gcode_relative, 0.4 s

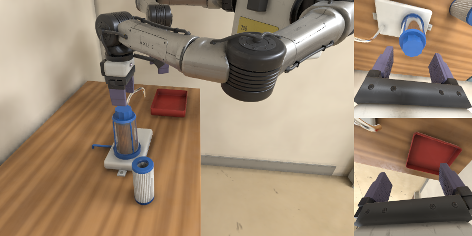R 408 -122 224, 0 0 -100, 0 -100 0, 94. L 584 98 234, 0 1 -100, 45 89 0, 71. Base. Camera 673 683 529, -34 -77 -54, -93 38 4

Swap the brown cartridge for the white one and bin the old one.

T2 G91 G1 X0.4 Y-1.0 Z-1.0
